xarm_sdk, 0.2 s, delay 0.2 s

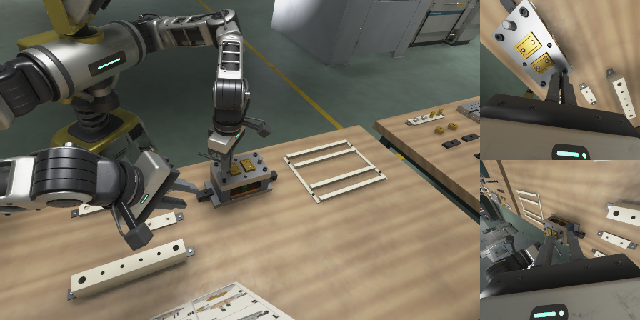R 499 -212 237, 30 64 -71, -29 -64 -71, 28. L 489 -24 150, 2 0 -100, 5 -100 0, 5. Base. Camera 696 -438 627, -27 66 -70, 89 45 8
right.set_servo_cartesian([499.4, -212.0, 237.5, -135.1, -0.3, -24.9])
right.set_gripper_position(214)
left.set_servo_cartesian([489.5, -24.1, 149.7, 179.9, -1.1, 2.8])
left.set_gripper_position(41)
base.move(0.0, 0.0, 0.0)

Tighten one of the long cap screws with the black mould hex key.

right.set_servo_cartesian([499.4, -212.0, 237.4, -135.1, -0.3, -25.0])
left.set_servo_cartesian([498.9, 6.5, 156.3, 180.1, -0.7, 38.6])
left.set_gripper_position(0)
